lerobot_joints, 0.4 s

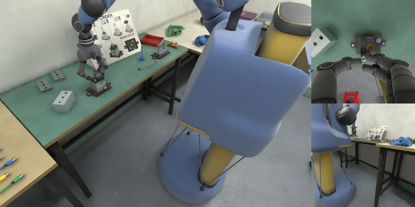R joints 142 -10 -122 102 -37 42 -47, 588 273 909, 0 1 -100, -26 -96 -1, 2, tips 0 -14 159, 15 14 162, -15 7 159. Torso joints 444. Base. Camera -19 752 1420, 33 -64 -69, -87 -49 4
{"j1.pos": 142.4, "j2.pos": -10.1, "j3.pos": -121.8, "j4.pos": 102.0, "j5.pos": -36.6, "j6.pos": 41.6, "j7.pos": -46.7, "grip.pos": 1, "thumb_x.pos": 0.0, "thumb_y.pos": -14.1, "thumb_z.pos": 158.9, "index_x.pos": 15.2, "index_y.pos": 13.5, "index_z.pos": 161.6, "middle_x.pos": -15.2, "middle_y.pos": 7.3, "middle_z.pos": 158.7, "t1.pos": 443.6, "forward.pos": 0.0, "left.pos": 0.0, "turn_left.pos": 0.0}

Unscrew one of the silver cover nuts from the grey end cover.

{"j1.pos": 141.8, "j2.pos": -11.1, "j3.pos": -120.8, "j4.pos": 101.4, "j5.pos": -37.9, "j6.pos": 41.3, "j7.pos": -42.9, "grip.pos": 0, "thumb_x.pos": 0.0, "thumb_y.pos": -9.5, "thumb_z.pos": 156.1, "index_x.pos": 15.2, "index_y.pos": 6.3, "index_z.pos": 158.0, "middle_x.pos": -15.2, "middle_y.pos": 7.2, "middle_z.pos": 158.6, "t1.pos": 443.5, "forward.pos": 0.0, "left.pos": 0.0, "turn_left.pos": 0.0}
